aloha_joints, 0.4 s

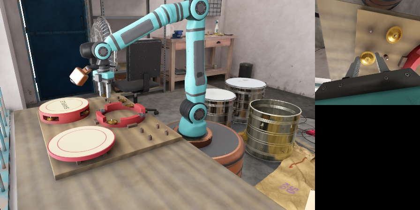R joints 7 -2 118 0 64 -30, 598 -67 56, 0 0 -100, -39 92 0, 44. Camera 931 1053 424, -47 -81 -35, -87 50 0
[0.125, -0.038, 2.052, 0.001, 1.121, -0.526, 0.40]

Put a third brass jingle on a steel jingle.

[-0.019, -0.002, 1.947, 0.004, 1.196, -0.375, 0.36]
